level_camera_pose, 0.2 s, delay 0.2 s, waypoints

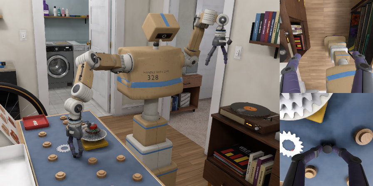R -270 652 1085, 0 100 0, 70 0 -72, 20, tips 0 -16 146, 0 20 146. L 453 266 1495, 0 100 0, -87 0 -50, 126, tips 0 75 146, 0 -74 147. Base. Camera 1540, 1 30 95, 100 -5 0
R432663521500600500570500428020t500500500i500500500 L613566624500600500413500450126t500500500i500500500 B500500500

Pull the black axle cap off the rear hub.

R432664521500600500570500429004t500505498i500494498 L613567624500600500413500450126
